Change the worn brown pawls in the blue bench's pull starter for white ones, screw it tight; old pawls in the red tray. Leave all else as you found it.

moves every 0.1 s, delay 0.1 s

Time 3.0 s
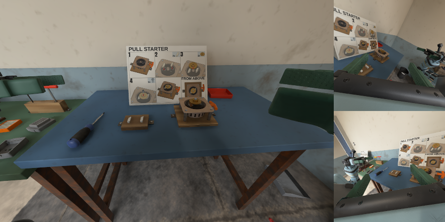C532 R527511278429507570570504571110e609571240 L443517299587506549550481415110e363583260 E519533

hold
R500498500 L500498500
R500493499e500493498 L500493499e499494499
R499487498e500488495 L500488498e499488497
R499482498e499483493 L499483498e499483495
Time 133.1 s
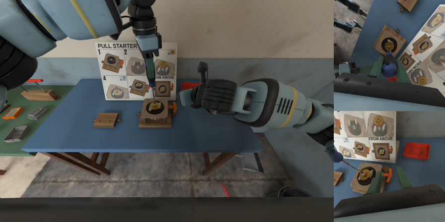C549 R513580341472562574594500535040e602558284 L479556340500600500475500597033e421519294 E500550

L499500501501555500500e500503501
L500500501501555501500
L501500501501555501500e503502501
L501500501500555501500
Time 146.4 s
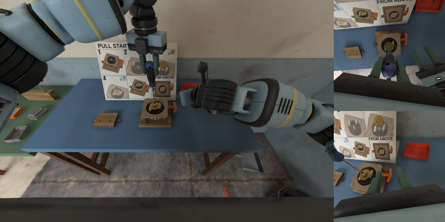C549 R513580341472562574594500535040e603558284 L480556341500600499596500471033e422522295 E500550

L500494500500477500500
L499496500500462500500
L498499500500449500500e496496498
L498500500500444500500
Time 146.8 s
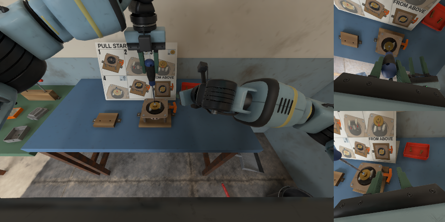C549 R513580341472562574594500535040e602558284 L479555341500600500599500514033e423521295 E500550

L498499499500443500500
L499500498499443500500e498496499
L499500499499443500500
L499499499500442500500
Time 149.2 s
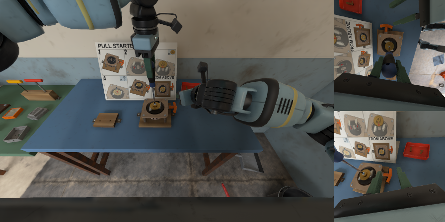C549 R513580341472562574594500535040e603558284 L480556340500600500482500402033e422510291 E500550

L499501498500553500500
L498500499500556500500
L498500499500558500500e498506502
L498500499500557501500
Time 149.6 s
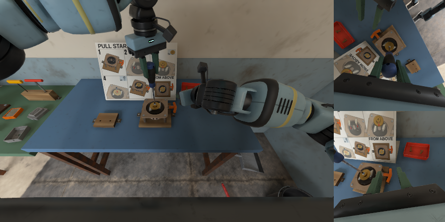C549 R513581341472562574594500535040e603558284 L480557340500600500418500443033e421514292 E500550

L498500499500557501500
L498501500500558501500e500505502
L498501500500558500500
L498501500500557501500
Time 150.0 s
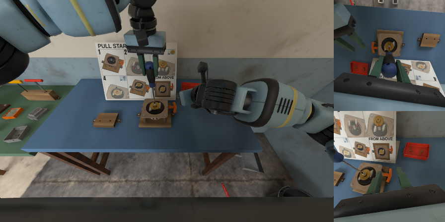C549 R513580341472562574594500535040e602558284 L479556340500600500403500525033e420516293 E500550

L498501501500557501500e501503501
L498501501500557501500
L499500501501557501500
L499500501501558501500
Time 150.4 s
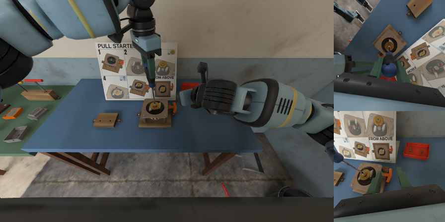C549 R513581341472562574594500535040e602558284 L479557340501600500455500589033e419518293 E500550

L499500502500558501500e503502501
L500500502500558501500
L500500502501557501500
L500500501501557501500e502504501
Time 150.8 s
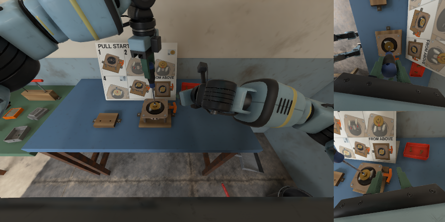C549 R513581341472562574594500535040e602558284 L479557341501600500538500593033e420520294 E500550

L501500501501558500500
L501500501501557500500e503500501
L501500501501557500500
L501500501501552500500
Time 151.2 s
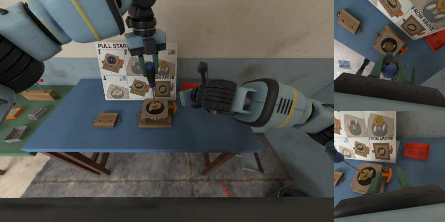C549 R513580341472562574594500535040e603558284 L479557341501600500594499533033e421522295 E500550

L502500500501544500500
L501500500501532500500
L501500500501520500500
L500500500501509500500
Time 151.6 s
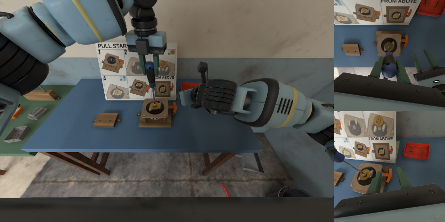C549 R513580341472562574594500535040e603558284 L480557341500600500597500476033e422523295 E500550

hold
hold
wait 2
L500498501
L500496501500498500500
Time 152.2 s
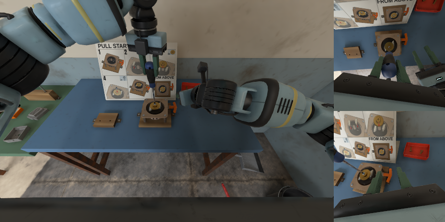C549 R513580341472562574594500535040e603558284 L480557341500600500596500471033e422523295 E500550

L500494501500488500500e502493499
L500495500500475500500e500492498
L499497499500460500500e498493498
L498499499500448500500
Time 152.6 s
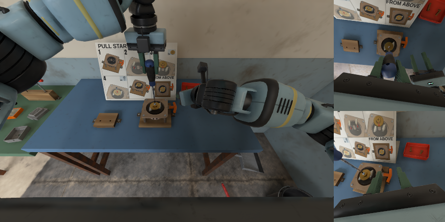C549 R513581341472562574594500535040e602558284 L480555341500600500600500497033e422521295 E500550

L498499500499443500500
L498500500499442500500
L499500499499442500500e498495498
L499500498499442500500
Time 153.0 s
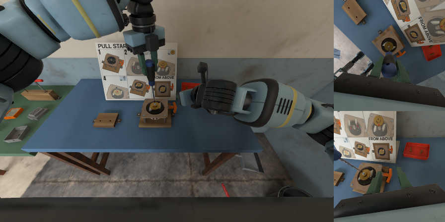C549 R513581341472562574594500535040e603558284 L479555341500600500569500572033e421521295 E500550

L499499498500442500500
L500499498500442500500e498494498
L500499499499442500500
L500500498499442500500
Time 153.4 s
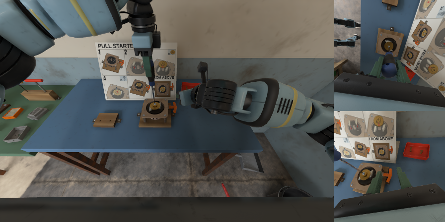C549 R513580341472562574594500535040e603558284 L479555340500600501490499599033e420518294 E500550

L501501498499441500500e500494498
L501500499500441500500
L501498499500442500500
L501499499499443500500e501494498
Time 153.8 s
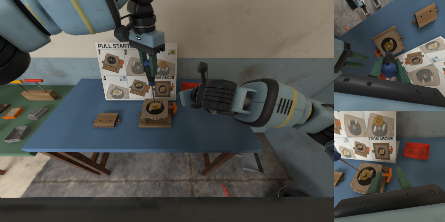C549 R513581341472562574594500535040e603558284 L479555340500600500417500556033e420516293 E500550

L501500500499442500500
L502500500500442500500
L502500500500442500500e501493497
L502499500500442500500
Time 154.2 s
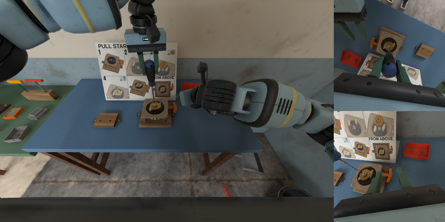C549 R513581341472562574594500535040e603558284 L480555340500600500403500474033e421514293 E500550

L501499501500442500500
L501500501500443500500e503493498
L501500501500447500500
L501499501500455500500
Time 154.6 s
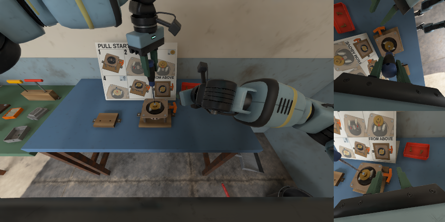C549 R513581341472562574594500535040e603558284 L480555340499600500456500410033e422511291 E500550

L500499501500468499500e500495498
L500500501500480500500
L500500501500491500500
L500500500500497500500
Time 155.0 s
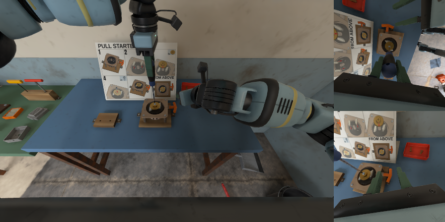C549 R513580341472562574594500535040e603558284 L481555340500600500496500400033e423509291 E500550

hold
hold
L500501500
L500502500500501500500
L500504500500505500500
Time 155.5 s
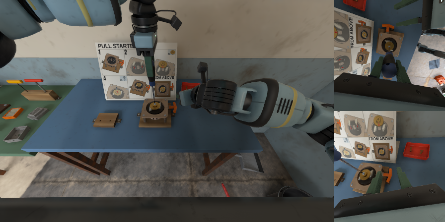C549 R513581341472562574594500535040e603558284 L480555340500600500498500400033e423509291 E500550

L500505500500513500500
L500504499500529500500
L500501498500544500500e498505502
L499500498500552500500
